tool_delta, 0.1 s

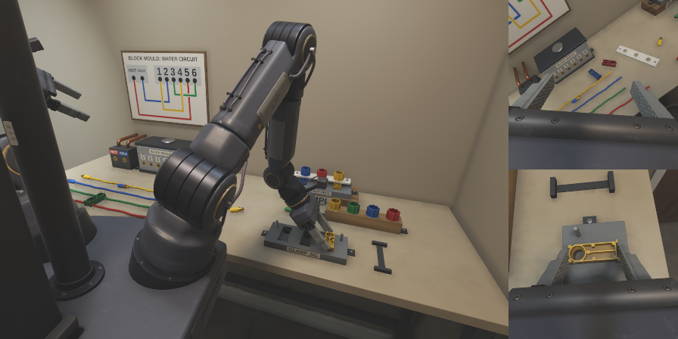R 208 454 614, 61 76 -22, -33 0 -94, 69. L -479 123 746, 51 56 65, 55 37 -75, 110. Base. Camera 491, 1 38 92, 100 -2 0

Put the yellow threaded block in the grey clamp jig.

R499501502500499500512 L500500500 B500500500
